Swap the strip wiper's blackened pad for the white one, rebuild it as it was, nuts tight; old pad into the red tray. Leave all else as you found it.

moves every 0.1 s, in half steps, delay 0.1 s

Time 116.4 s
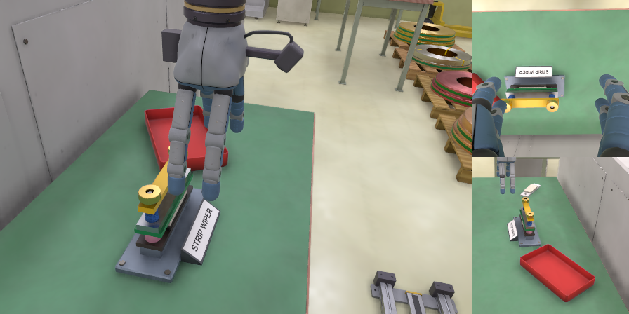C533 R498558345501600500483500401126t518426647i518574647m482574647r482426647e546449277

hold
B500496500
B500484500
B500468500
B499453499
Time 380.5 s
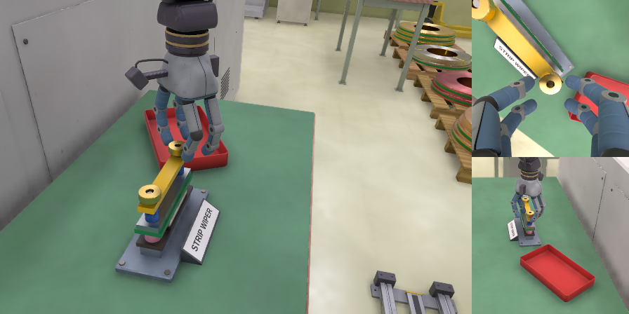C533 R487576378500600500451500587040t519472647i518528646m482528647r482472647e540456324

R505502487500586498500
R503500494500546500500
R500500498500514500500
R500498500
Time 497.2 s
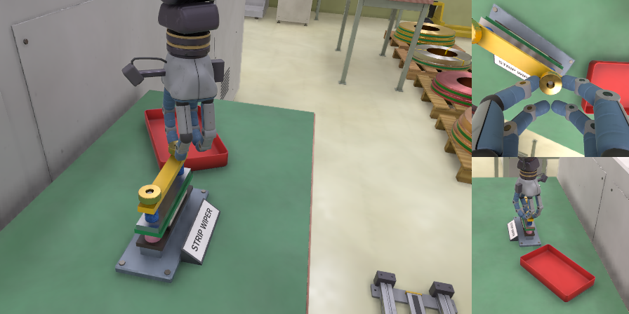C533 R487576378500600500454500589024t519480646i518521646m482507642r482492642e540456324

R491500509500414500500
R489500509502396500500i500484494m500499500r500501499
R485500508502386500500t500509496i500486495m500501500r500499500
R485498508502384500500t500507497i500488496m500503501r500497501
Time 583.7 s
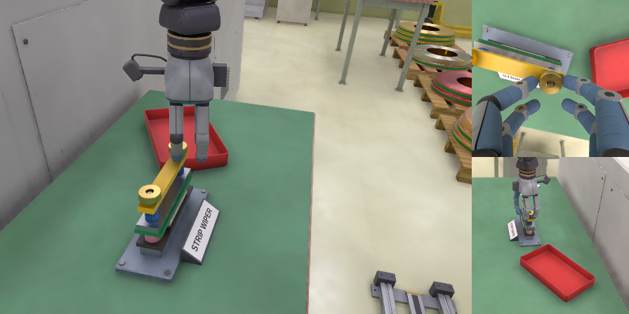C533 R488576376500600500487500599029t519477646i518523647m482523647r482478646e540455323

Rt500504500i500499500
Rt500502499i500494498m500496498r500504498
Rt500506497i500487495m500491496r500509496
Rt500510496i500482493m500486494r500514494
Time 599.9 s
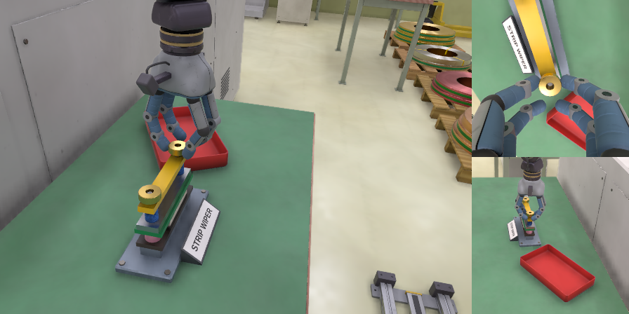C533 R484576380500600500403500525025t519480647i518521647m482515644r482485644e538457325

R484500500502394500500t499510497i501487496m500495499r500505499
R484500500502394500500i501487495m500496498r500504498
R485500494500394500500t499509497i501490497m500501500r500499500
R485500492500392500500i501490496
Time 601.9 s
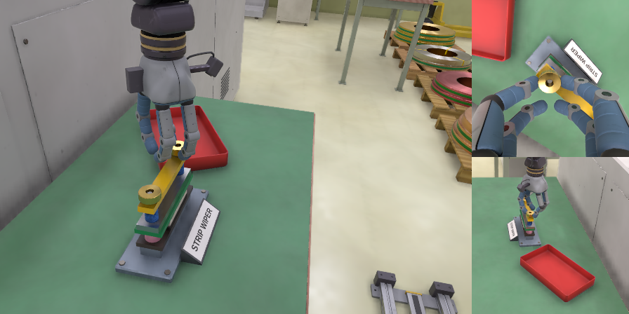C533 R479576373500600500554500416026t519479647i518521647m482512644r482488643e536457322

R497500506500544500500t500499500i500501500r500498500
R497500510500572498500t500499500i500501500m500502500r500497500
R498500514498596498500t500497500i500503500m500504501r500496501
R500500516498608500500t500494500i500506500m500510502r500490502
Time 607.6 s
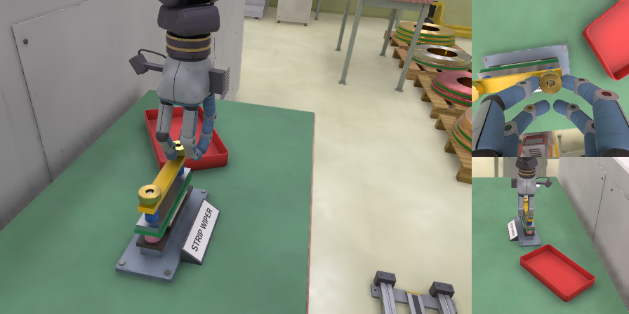C533 R487576375500600500510500599025t519480647i518521647m482512644r482490644e540455323

R500500516502388500500i500490496m500501500r500499500
R496500515500386500500t499507498i500488496m500498499r500502499
R489500513500386500500t499510497i500484495m500494498r500506498
R489500513502386500500t499511496i501482494m500492497r500507497
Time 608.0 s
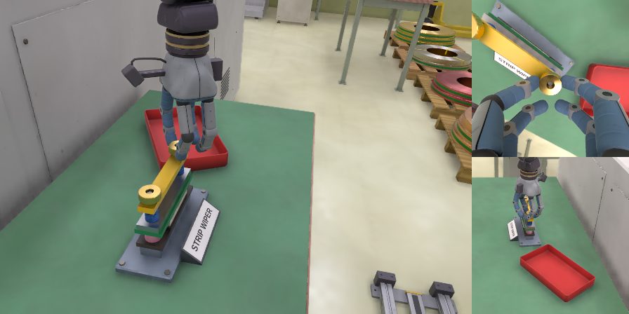C533 R487576379500600500437500577024t519480646i518521646m482512644r482490643e539456324

R487500510502388500500t500509497i501485495m500496499r500504499
R485500508502386500500
R485498508500386500500t499509497i501486495
R484500502500386500500t499508498i501489497m500502501r500498501
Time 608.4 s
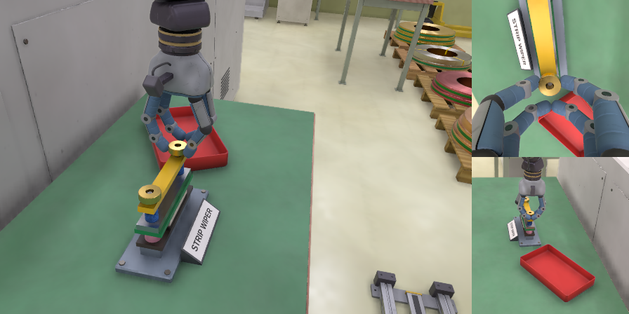C533 R484576380500600500400500510023t520480646i518520646m482508643r482494642e537458326

R484500500502388502500i501489497
R483498496502388502500t499508497i501490497m500503501r500497501
R485500492500386500500t499507497i501491497m500504501r500497501
R485500492502386500500t499505498i501493498m500504501r500496501
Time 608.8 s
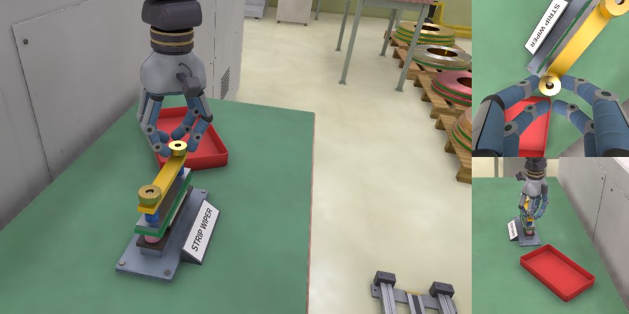C533 R481576379500600500423500437024t519479647i518520647m482511644r482491643e536458325

R488500487502386500500i501494498m500504501r500496501
R492498485502388502500t499508498i501488497m500498500r500501500
R494500483500388500500t499512496i501483494m500492497r500508497
R500500482500388500500t499513495i501482493m500491496r500509496
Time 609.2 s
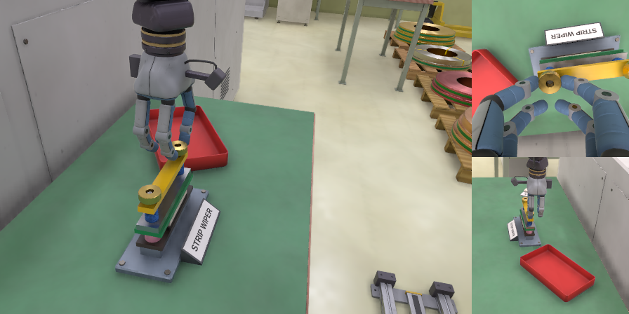C533 R479576376500600500490500400024t519479647i518520647m482511644r482491644e535458324

R500500482500390500500i501483493m500494497r500506497
R504500485500408500500t500511496i501486495m500499500r500501500
R503500490500430500500t500510497i501487496m500501501r500499501
R503500494500460500500i501487496
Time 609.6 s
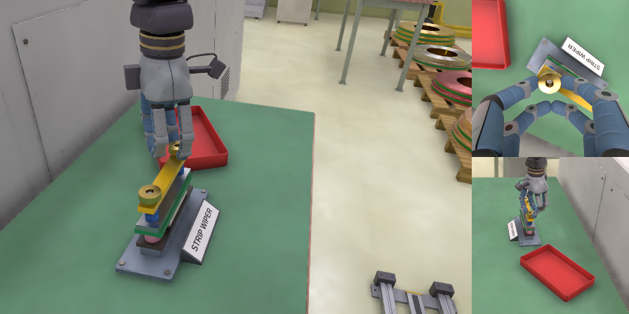C533 R479576373500600500552500415024t519479647i518520647m482508643r482494642e536457323

Ri501487496
Rt499509497i501489497m500501501r500499501
Ri501490497m500503501r500498501
Rt499506498i501493498m500502501
R500500500500504500500t500502500i500498500m500500499r500500499
R498500502500512500500t501500500i500500499r500501499
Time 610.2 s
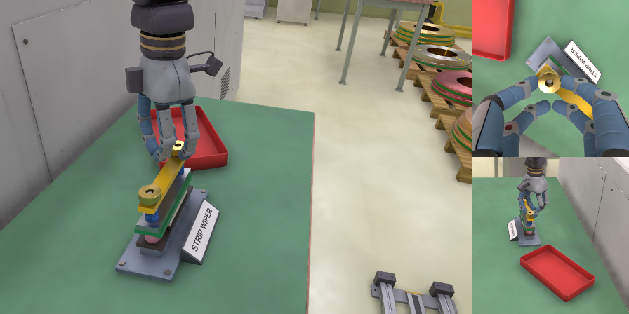C533 R480576373500600500557500418024t519479647i518519647m482510644r482492643e536457322

R496500504500528500500t500499500i500501500r500500499
R497500506500546500500m500501500r500499500
R497500510500572500500t500499500i500501500
R498500514500596500500t500497500i500503500m500504501r500496501
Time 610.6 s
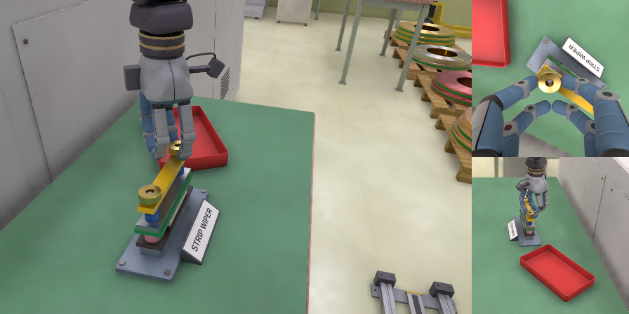C533 R479576374500600500536500407028t519477647i518521647m482510643r482492643e536457323

R500500516498610500500t500493499i500506500m500511502r500489502
R502500518498612500500i500506500m500515503r500484503
R506500517500612500500t500497500m500513503r500485503
R508502515500612500500m500509502r500489502
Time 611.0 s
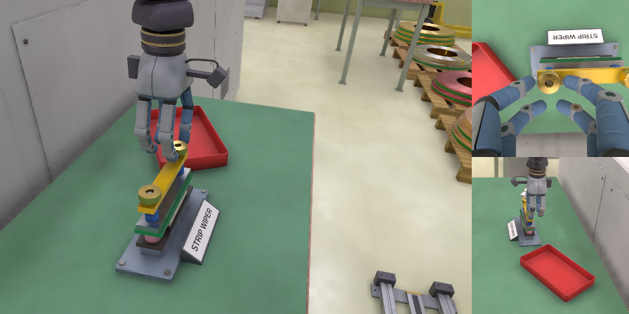C533 R479576378500600500462500407040t519471646i518527647m482521645r482481645e535458325

R512500513500614500500t500501500m500505501
R513500511498614500500r500497501
R517500506498612500500
R517502504498612500500m500501500r500499500
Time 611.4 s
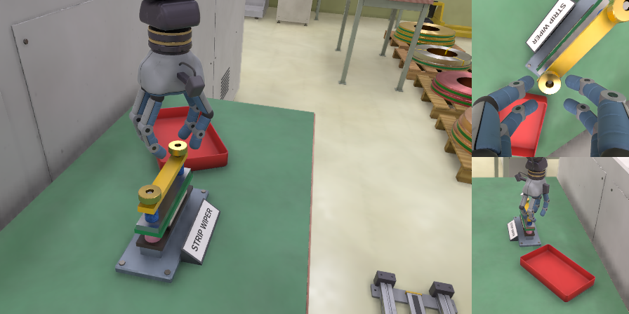C533 R482576380500600500407500462040t519471646i518528647m482527646r482473647e537458326

R516500500498612498500
R516500498500614498500
R515500494500614500500
R515500490500612500500
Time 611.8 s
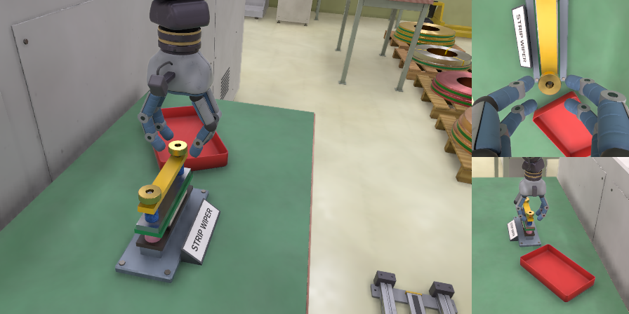C533 R484576380500600500404500530040t519472646i518528647m482528646r482473646e538457325

R513500488498612500500
R509500489498606500500
R507500491500570500500
hold
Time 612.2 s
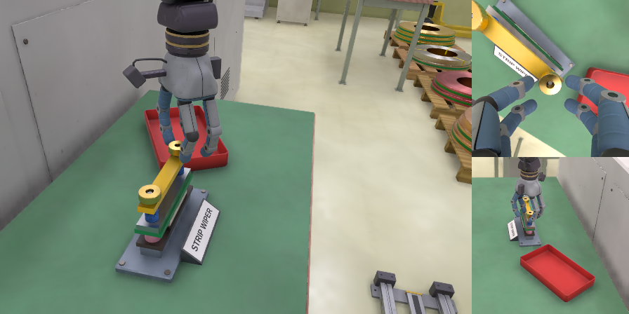C533 R487576378500600500459500591040t519472646i518528647m482528646r482472646e540456324

hold
hold
Rt500503500i500496500m500497500r500503500
Rt500507500i500494500m500495500r500505500
Rt500510500
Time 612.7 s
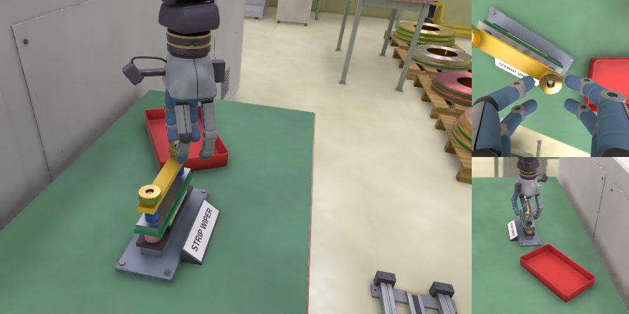C533 R488576377500600500464500593035t519474646i518525647m482526646r482474646e540456323

Rt500505500i500494500m500495500r500504500
Rt500504500i500495500m500495500r500504500
Rt499499500i500499499r500504500
Rt499502499i500496498m500498499r500502499
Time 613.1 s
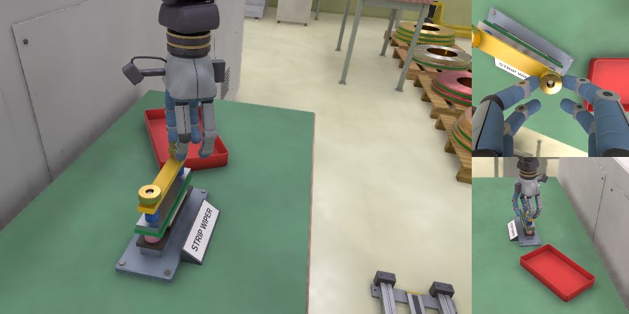C533 R488576377500600500464500593028t519479647i518523647m482520646r482480646e540456323

Rt500507497i500489496m500493497r500507497
Rt500512496i500483494m500487495r500513495
R500500500t500512496i500482494m500487495r500513495
R500500500500496500500t500512496i500482494r500509497
R498500502500486500500m500496499
